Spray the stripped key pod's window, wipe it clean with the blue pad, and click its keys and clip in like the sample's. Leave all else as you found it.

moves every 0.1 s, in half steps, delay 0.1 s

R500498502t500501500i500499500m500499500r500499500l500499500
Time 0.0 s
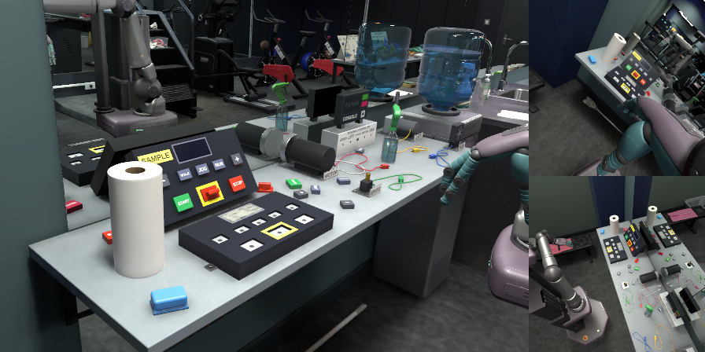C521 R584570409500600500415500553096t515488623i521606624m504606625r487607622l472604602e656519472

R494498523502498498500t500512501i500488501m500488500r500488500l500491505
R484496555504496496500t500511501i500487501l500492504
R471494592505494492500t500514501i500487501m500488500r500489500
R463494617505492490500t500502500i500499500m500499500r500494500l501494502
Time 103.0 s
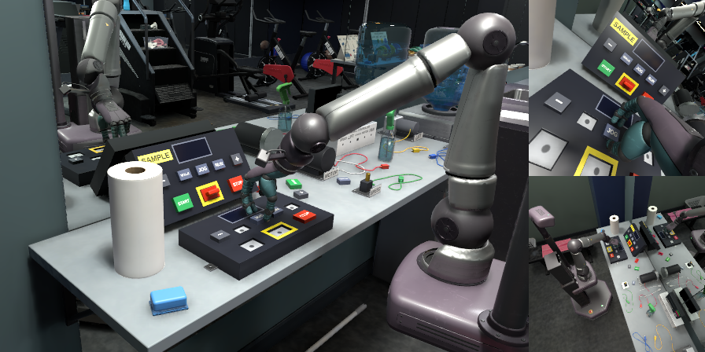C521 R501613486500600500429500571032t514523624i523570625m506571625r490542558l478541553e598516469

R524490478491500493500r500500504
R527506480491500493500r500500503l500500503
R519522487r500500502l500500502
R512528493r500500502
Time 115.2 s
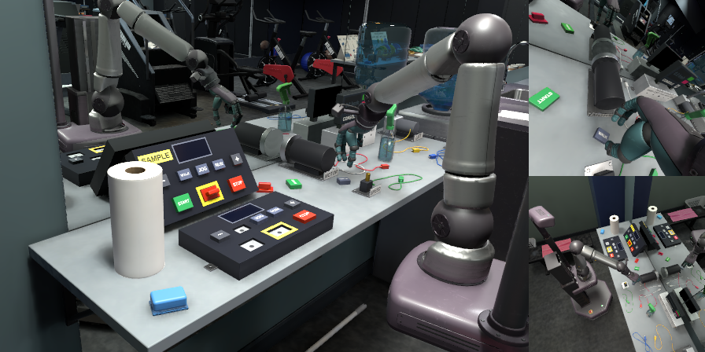C521 R563610572500600500472500596036t515521624i523572625m506572625r490540566l478539559e598516473

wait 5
R500500498
hold
hold
R500498498
hold
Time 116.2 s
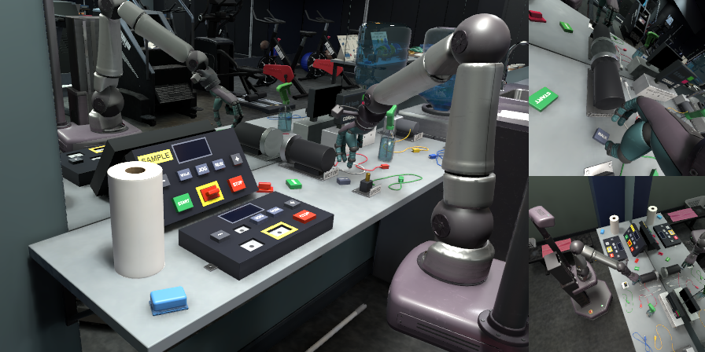C521 R563611573500600500472500596036t515521624i523572625m506572625r490540566l478539559e598517474

hold
R502504498
R502528500
R502554500
R502568500
R502566500500502502500t500504500i500496500m500495500
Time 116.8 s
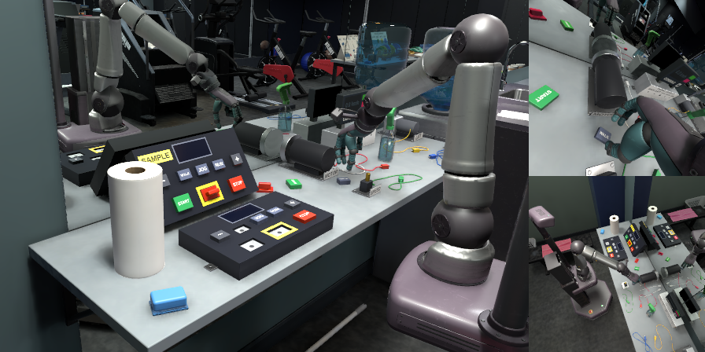C521 R563613573500600500472500596036t515521624i523572625m506572625r490540566l478539559e597517475

R502552500
R502534500t500504500
R500518500500500500500t500504500i500496500m500495500
hold
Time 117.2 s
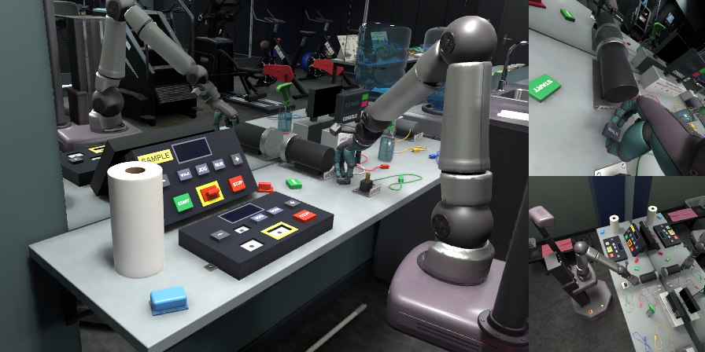C521 R563624573500600500473500596029t515525624i523568625m506568625r490540566l478539559e595518481

Rt500504500i500496500m500495500
Rt500504500i500496500m500495500
Rt500499500i500496500m500501500
Rt500503499i500501500m500499499
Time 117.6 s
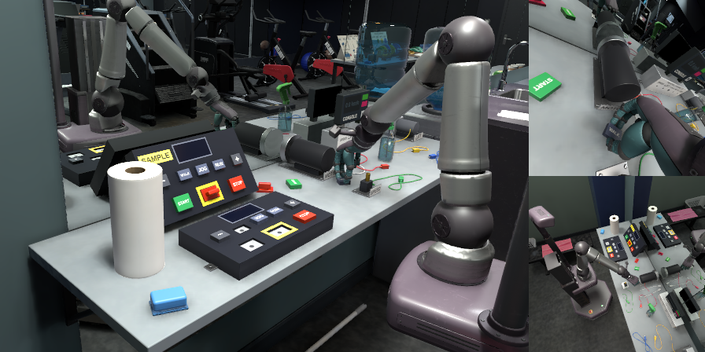C521 R563625573500600500473500596022t515527625i524565625m506564626r490540566l478539559e595518481

Rt500509498i500499499m500497498r500500499l500500499
Rt501515497i499496499m500493498r500500497l501500497
Rt501514496i499494498
Ri499493498m500492497r500500497l501501497
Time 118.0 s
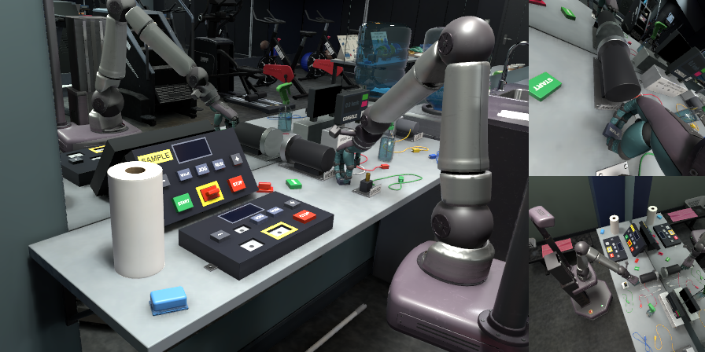C521 R563625573500600500473500596021t516529624i524565625m506564625r490540565l479539558e595518481

R502484498t501513496r500500497l501501497
R500456494
R484434477500496500500r500500497l500500498
R464430449500492500500
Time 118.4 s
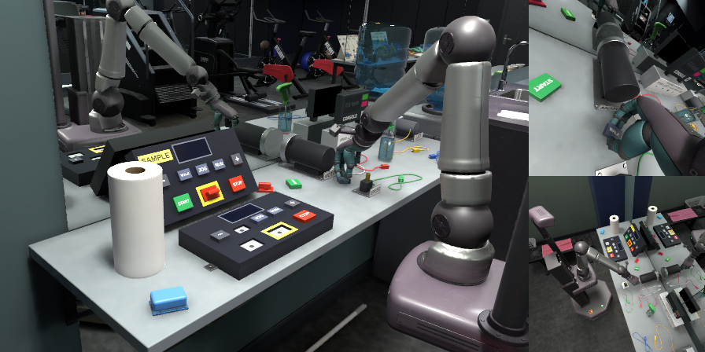C521 R563623573500600500473500596020t516529624i524564625m506563625r490540561l479540555e595518480

R442440420500486500500r500501497l500500498
R428452399500484500500
R419460388500482500500
R417468384500480500500r499501498l500501499
